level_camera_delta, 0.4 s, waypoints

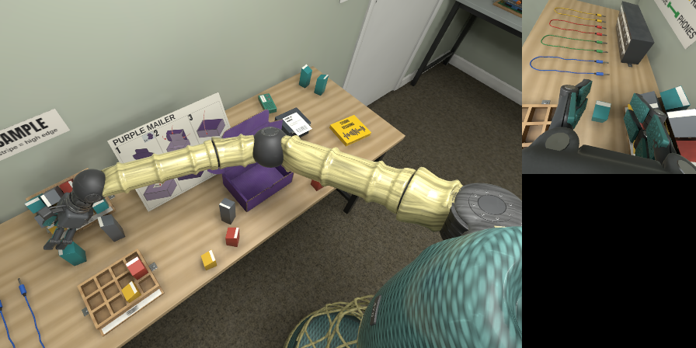R -559 852 354, -66 70 -28, -39 0 92, 66. Base. Camera 1053, 3 83 56, 100 -4 0

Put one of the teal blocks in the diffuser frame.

R482582494499497499500 B500500500
